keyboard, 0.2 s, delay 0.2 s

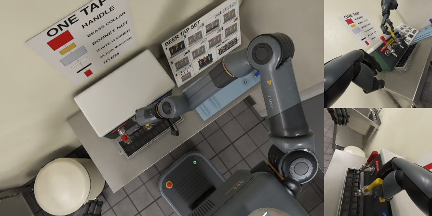R -60 1050 145, 0 100 -1, -99 0 -11, 16, tips 17 30 123, 25 63 124, 6 62 124, -13 40 59. L -259 1129 -200, 6 84 53, -6 53 -84, 22, tips 17 -27 123, 25 -66 124, 6 -66 125, -14 -66 121. Base. Camera 2107, 0 98 19, 100 0 0

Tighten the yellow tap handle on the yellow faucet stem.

R> d1 e24 x15
